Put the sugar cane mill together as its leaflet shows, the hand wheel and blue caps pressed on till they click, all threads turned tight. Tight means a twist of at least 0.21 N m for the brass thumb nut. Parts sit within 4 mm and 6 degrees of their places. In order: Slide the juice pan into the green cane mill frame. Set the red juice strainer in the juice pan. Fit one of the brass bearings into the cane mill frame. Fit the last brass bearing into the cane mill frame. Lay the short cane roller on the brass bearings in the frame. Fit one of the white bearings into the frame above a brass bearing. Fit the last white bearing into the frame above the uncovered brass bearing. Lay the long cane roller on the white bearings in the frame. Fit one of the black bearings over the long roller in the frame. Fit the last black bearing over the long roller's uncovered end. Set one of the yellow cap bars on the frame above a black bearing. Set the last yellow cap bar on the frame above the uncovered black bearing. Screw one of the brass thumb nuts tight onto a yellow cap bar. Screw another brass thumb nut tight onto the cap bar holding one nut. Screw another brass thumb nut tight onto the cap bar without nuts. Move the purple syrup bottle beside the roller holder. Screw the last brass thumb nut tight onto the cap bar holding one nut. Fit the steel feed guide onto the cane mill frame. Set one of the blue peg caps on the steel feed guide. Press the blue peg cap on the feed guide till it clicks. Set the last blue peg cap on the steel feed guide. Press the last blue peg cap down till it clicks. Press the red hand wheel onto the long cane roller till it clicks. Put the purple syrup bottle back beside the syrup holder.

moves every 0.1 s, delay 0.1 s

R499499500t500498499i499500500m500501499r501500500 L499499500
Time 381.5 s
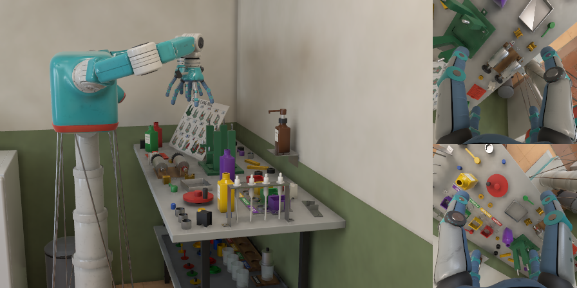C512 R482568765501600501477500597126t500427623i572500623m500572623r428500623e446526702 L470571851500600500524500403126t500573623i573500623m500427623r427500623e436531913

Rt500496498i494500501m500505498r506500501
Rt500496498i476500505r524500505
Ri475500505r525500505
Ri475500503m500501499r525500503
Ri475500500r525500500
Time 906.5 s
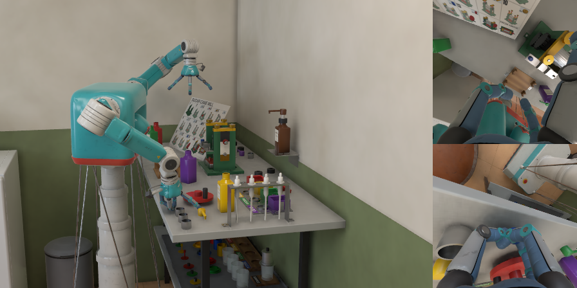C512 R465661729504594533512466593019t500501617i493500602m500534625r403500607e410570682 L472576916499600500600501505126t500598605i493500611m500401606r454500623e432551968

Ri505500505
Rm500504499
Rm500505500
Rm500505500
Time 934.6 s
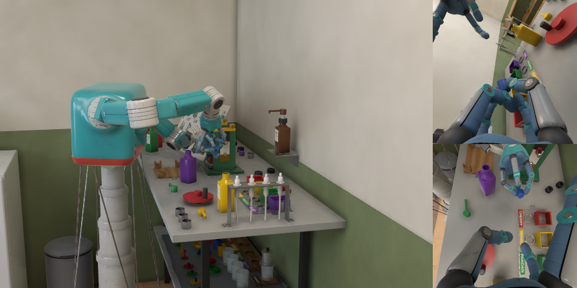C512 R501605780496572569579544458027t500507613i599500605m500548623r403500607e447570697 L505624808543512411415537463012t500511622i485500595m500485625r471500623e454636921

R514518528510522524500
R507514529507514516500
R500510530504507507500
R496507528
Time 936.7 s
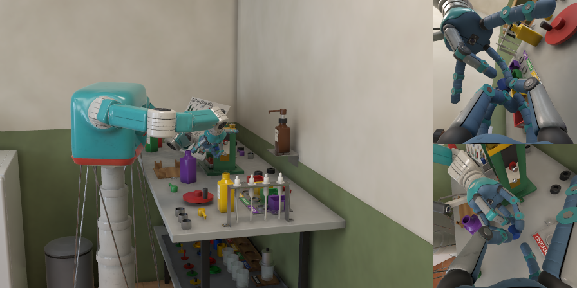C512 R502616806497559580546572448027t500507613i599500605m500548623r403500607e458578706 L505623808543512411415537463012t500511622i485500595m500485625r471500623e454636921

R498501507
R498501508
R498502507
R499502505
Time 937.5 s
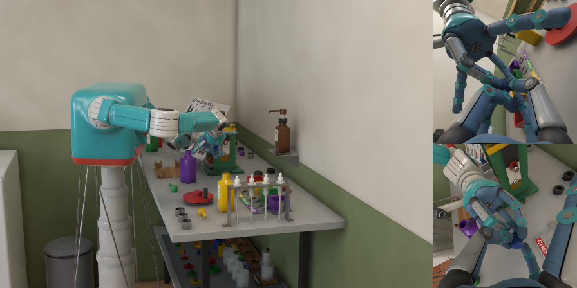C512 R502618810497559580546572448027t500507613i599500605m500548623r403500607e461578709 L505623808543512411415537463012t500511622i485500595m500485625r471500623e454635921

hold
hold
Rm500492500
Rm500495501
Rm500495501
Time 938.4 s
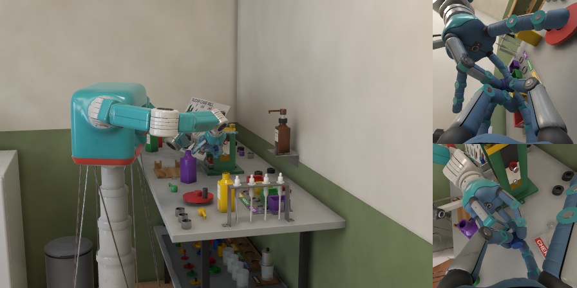C512 R502618809497559580546572448019t500507613i599500605m500539624r403500607e461578709 L505624808543512411415537463012t500511622i485500595m500485625r471500623e454635921

Rm500494500
Rm500494500
Rm500494500
Rm500494500
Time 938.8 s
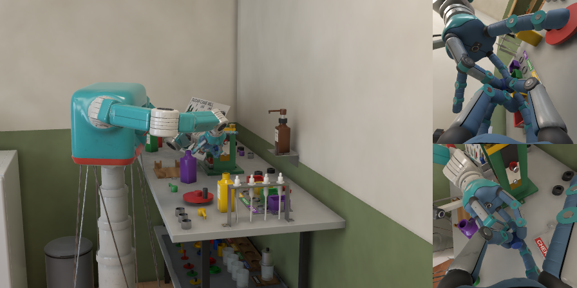C512 R502618809497559580546572448014t500507613i599500605m500534625r403500607e461578709 L505623808543512411415537463012t500511622i485500595m500485625r471500623e454635921

Rm500494499
Lt500505499m500496500
hold
Rt500499502 Lt500506499m500496500
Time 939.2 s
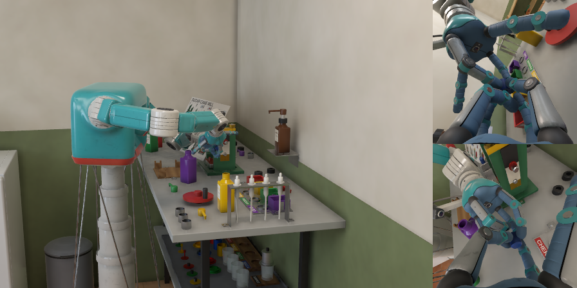C512 R502618809497559580546572448012t500507613i599500605m500532625r403500607e460578709 L505623808543512411415537463015t500512622i485500595m500483625r471500623e454635921

Lt500507500m500496500
Rt500501501 Lt500507501m500496499
Rt500501500 Lt500505502m500496500
Rt500502499 Lm500496499
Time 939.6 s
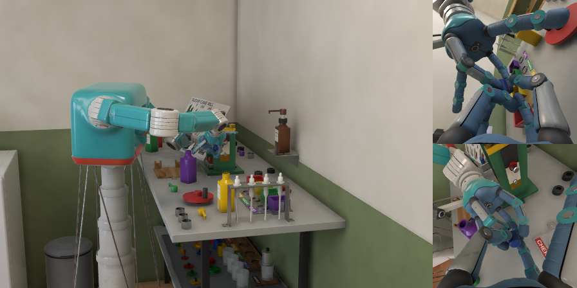C512 R502618809497559580546572448012t500505616i599500605m500531624r403500607e461578709 L505624808543512411415537463028t500520622i485500595m500479624r471500623e454635921

hold
Lm500498499
hold
Lm500499500
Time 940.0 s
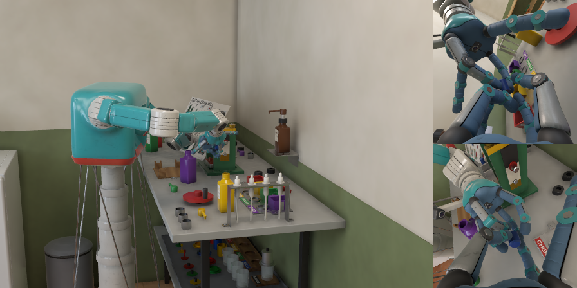C512 R502618809497559580546572448012t500505616i599500605m500531625r403500607e461578709 L505623808543512411415537463033t500522623i485500595m500476623r471500623e454635921

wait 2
L494497510
L489496520
L487496525
L487496524500501500500
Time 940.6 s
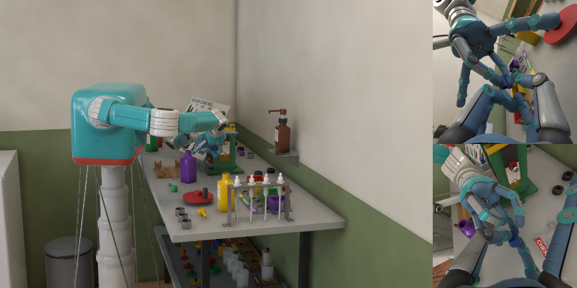C512 R502618809497559580546572448012t500505616i599500605m500531625r403500607e460578709 L502623814544512411415537463033t500522623i485500595m500476623r471500623e451635927

L487495523
L488496522
L492497514
hold
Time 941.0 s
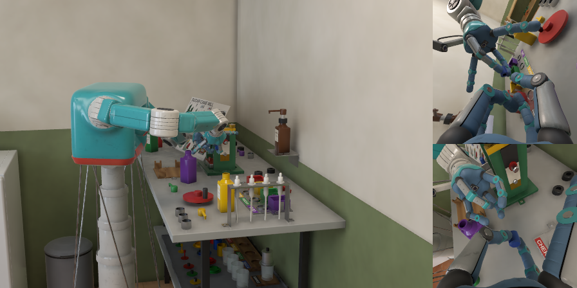C512 R502618809497559580546572448012t500505616i599500605m500531625r403500607e461578709 L497622824543512410414537464033t500522623i485500595m500476623r471500623e447633936

hold
hold
R498498505498496494500 L497494509504500502500
R496498510496490487500 L494488520508500504500
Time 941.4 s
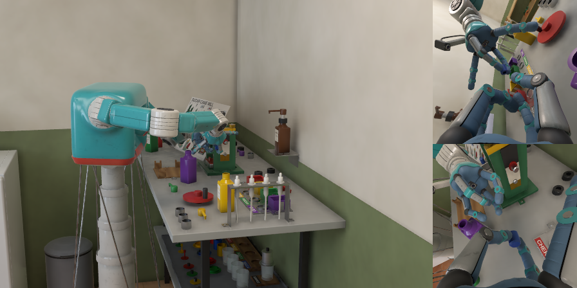C512 R502618810497560580550570449012t500505616i599500605m500531625r403500607e461578709 L497621825543515411414537465033t500522623i485500595m500476623r471500623e448632938

R494498517493483478500 L490481534514500506500
R493498522491477470500 L487475545519500509500
R492497525489472467500 L485472551522500510500
R491498526488470468500 L484471553523500511500
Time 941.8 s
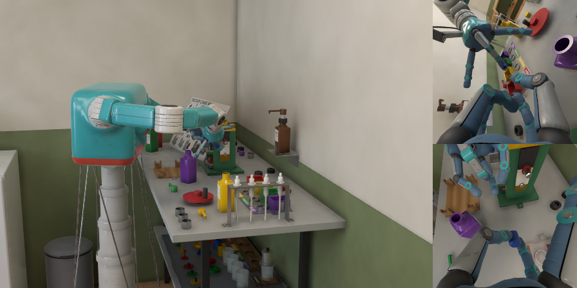C512 R500618817499569572582542461012t500505616i599500605m500531625r403500607e467575717 L493613841541537416410534472033t500522623i485500595m500476623r471500623e452608955

R492498527488468469500 L485471554524500511500
R492498527488466470500 L486470555524500511500
R492499526488465472500 L486470555523500511500
R492502526488465474500e513484536 L486470554523500511500e486471509
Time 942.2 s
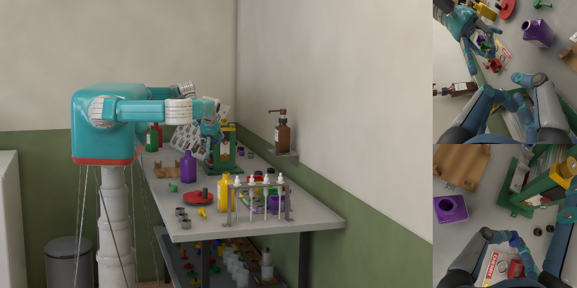C512 R496618830502583556599491511012t500505616i599500605m500531625r402500607e474570731 L485599868531572438405526483033t500522623i485500595m500476623r471500623e444577967

R492504526487464476500 L486469553523501511500e482464507
R492505525486463477500 L486470554523501512500
R491505526486461479500 L486468555524500511500
R492505525486461481500 L486470553523500511500
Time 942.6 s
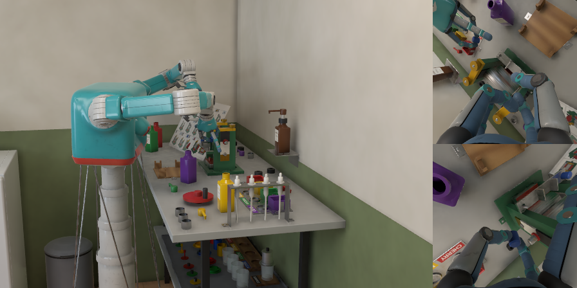C512 R494621839505591542575469558012t500505616i599500605m500531625r402500607e478565748 L479588889519591463402516490033t500522623i485500595m500476623r471500623e437563969

R493505525487461483500 L488471552522500511500
R494506524487463485500 L488474549521500511500e496481496
R497506519490471489500 L490480537517500508500e495483497
R500506513493480493500 L493486524511500505500e496488498
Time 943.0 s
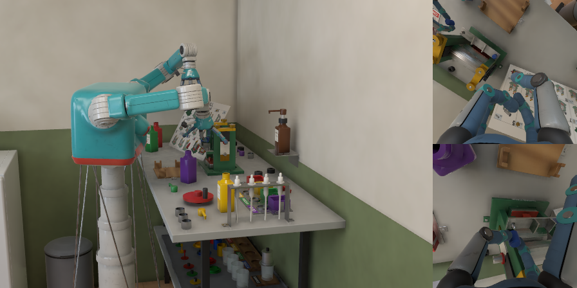C512 R491624850508596527524472593012t500505616i599500605m500531625r402500607e479563765 L473577911503600492400503493033t500522623i485500595m500476623r471500623e434555969

R505506507496490497500 L497492512506500503500e498494499
R508506504
R506505501
R503502501
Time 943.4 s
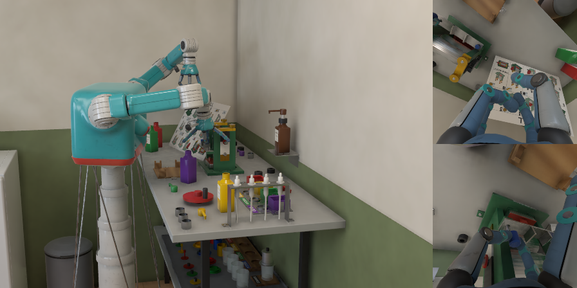C512 R494627852508597523511476597012t500505616i599500605m500531625r402500607e479565769 L472575916500600500400500493033t500522623i485500595m500476623r471500623e434553968

R501500501
hold
hold
hold
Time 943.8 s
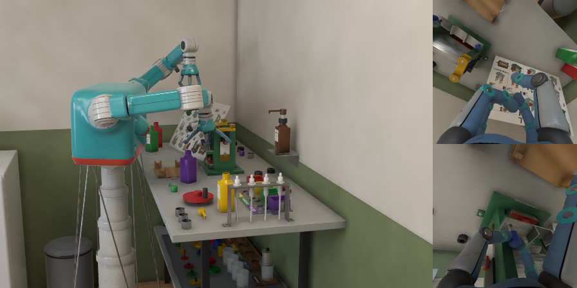C512 R494628853509597523511476596012t500505616i599500605m500531625r402500607e479566769 L472575916500600500400500493033t500522623i485500595m500476623r471500623e434553968

R500500500
R501500500
R502501500501499499500
hold
R500500500500500500500
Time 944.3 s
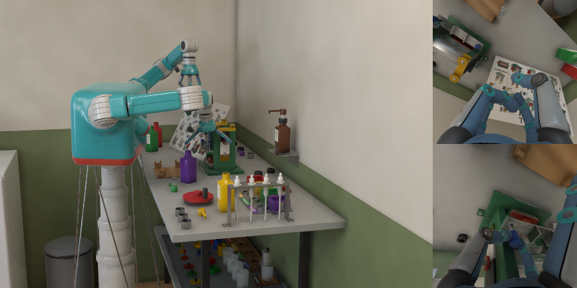C512 R495629853509597524510475596012t500505616i599500605m500531625r402500607e479566769 L472575916500600500400500493033t500522623i485500595m500476623r471500623e434553968

R500499500
hold
hold
R499499500
R499501501
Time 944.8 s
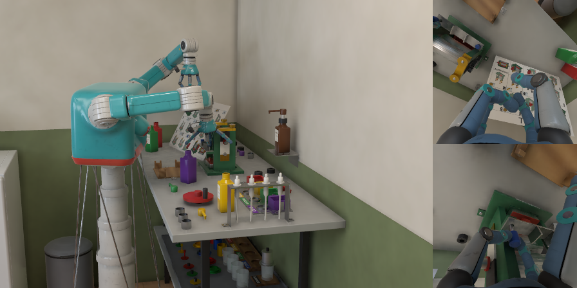C512 R496629853509597524510476596012t500505616i599500605m500531625r402500607e479566769 L472575916500600500400500493033t500522623i485500595m500476623r471500623e434553968

R499502501
R499503500
R499502500
R499502500
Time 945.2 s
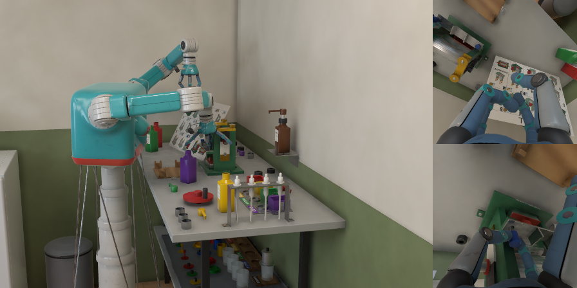C512 R495630853509597524510475596012t500505616i599500605m500531625r402500607e479567769 L472575916500600500400500493033t500522623i485500595m500476623r471500623e434553968

hold
hold
hold
R500501500
R500503500
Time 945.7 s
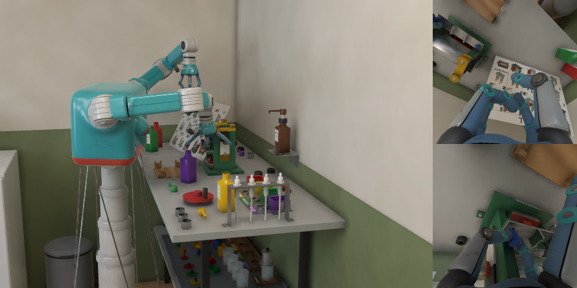C512 R495631853509597524510475596012t500505616i599500605m500531625r402500607e479568770 L472575916500600500400500493033t500522623i485500595m500476623r471500623e434553968

R499504500
R499503500
R499502500
R499500500500500501500e500498502
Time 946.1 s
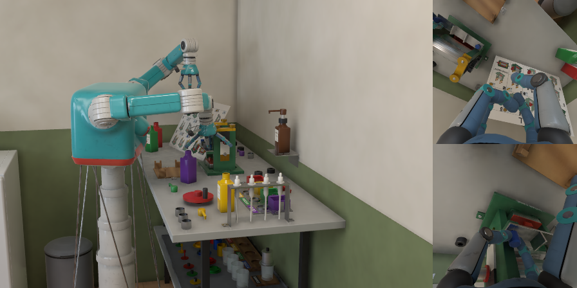C512 R496633853509597524510476596012t500505616i599500605m500531625r402500607e479569770 L472575916500600500400500493033t500522623i485500595m500476623r471500623e434553968

Le499500501
R499498500500500500500
hold
hold
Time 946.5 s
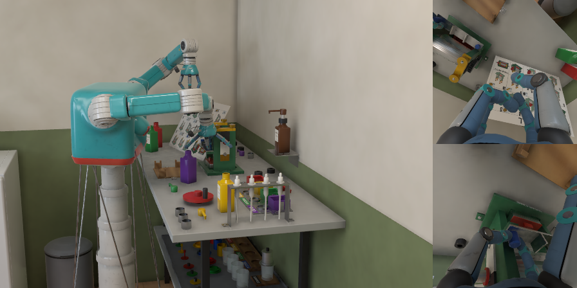C512 R496633853508597523510476596012t500506616i599500605m500531625r402500607e479569770 L472575916500600500400500493033t500522623i485500595m500476623r471500623e434553968

hold
Rt500501498m500508501
Rt500500497
Rm500508501
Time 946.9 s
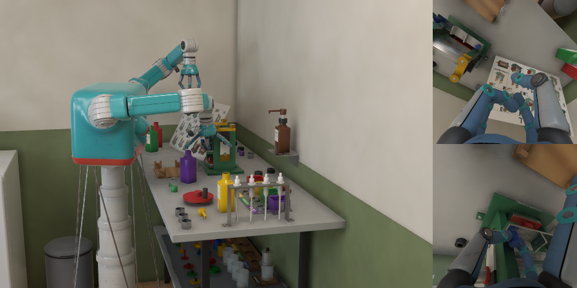C512 R496633853508597523510476596014t500506615i599500605m500534625r402500607e479569770 L472575916500600500400500493033t500522623i485500595m500476623r471500623e434553968

R499499500t500499499m500507500
Rt500501500m500506500 L499499500
Rm500504499
Rm500503498
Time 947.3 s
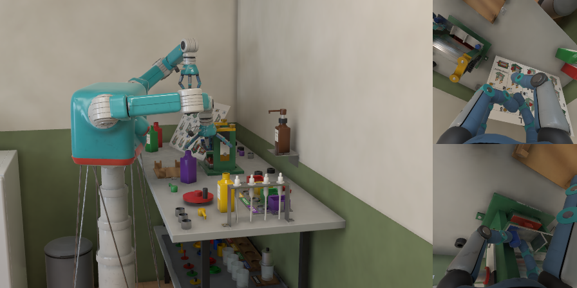C512 R495633853508597524510476596022t500506613i599500605m500542625r402500607e479569770 L472575916500600500400500493033t500522623i485500595m500476623r471500623e434553968

Rm500503499
Rt500500502m500503499
hold
hold
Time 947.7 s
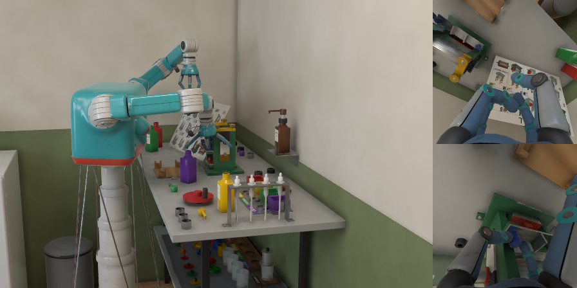C512 R495633853508597523510476596025t500506614i599500605m500545624r402500607e479569770 L472575916500600500400500493033t500522623i485500595m500476623r471500623e434553968

R499497499t500501499i499500501
R499495498t500500498
R499488498
R499482498t500500498
